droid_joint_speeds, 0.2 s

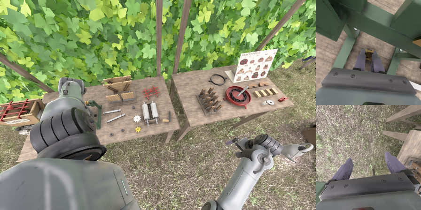R joints 39 -7 -9 63 2 -102 9, 628 -132 223, 0 0 -100, 0 100 0, 94. L joints -1 71 -125 62 29 -27 10, -112 764 11, 6 52 -85, 99 -12 0, 21. Torso joints 638. Base. Head 57 60. Camera 196 56 905, 27 42 -87, 84 -54 0

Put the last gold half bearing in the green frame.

[0.00, 0.00, 0.00, 0.00, 0.00, 0.00, 0.00, 0.00, 0.00, 0.00, 0.00, 0.00, 0.00, 0.00, 0.00, 1.00, 0.000, 0.000, 0.000, 0.00, 0.00, 0.00]
